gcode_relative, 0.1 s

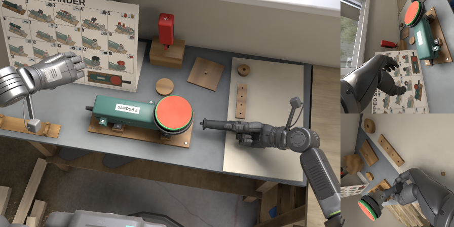R 473 -209 65, -2 100 -6, 35 -5 -94, 18, tips 15 30 124, 24 63 126, 7 63 125, -10 43 56, -22 42 51. L 485 258 222, 44 25 -86, -49 87 0, 63, tips 15 -8 124, 21 -86 126, 4 -86 126, -12 -86 121, -28 -88 109. Base. Camera 72 -94 1143, 36 5 -93, 16 -99 0

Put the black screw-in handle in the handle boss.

T1 G91 G1 X-2.8 Y6.7 Z-1.1 A0.9 B0.7 C-0.7 S3.2
T2 G91 G1 X0.0 Y0.0 Z0.0 A0.0 B0.0 C0.0 S63.4
